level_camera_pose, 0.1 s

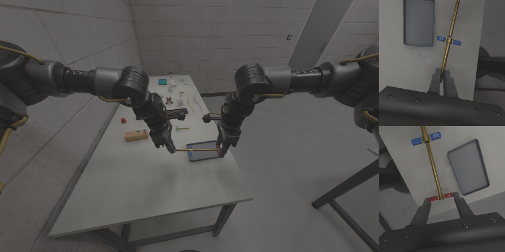R 127 399 351, -12 99 0, -1 -1 100, 53. L -70 397 348, 27 96 0, 1 0 -100, 9. Base. Camera 1377, 0 62 78, 100 0 0
R532600338488599500499499600053 L482599337527596500501500400009 B500500500

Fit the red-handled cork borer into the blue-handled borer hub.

R531600338488599500499499600043 L482599337527596500501500400000
